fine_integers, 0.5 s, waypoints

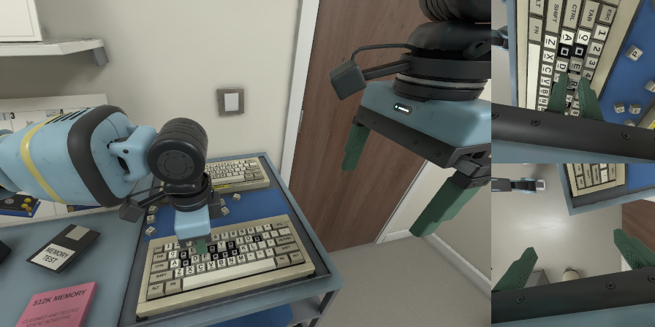R 389 -175 231, -1 0 -100, 97 22 -1, 110. L 424 87 59, 0 0 -100, 97 23 0, 17. Camera 199 0 402, 82 0 -57, 0 -100 0
38866,-17504,23122,-19540,-24536,44,10970,42357,8658,5926,19551,24589,17,1679

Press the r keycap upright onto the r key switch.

38799,-17419,23101,-19432,-24629,116,10970,42314,8613,5132,19525,24612,7,1000
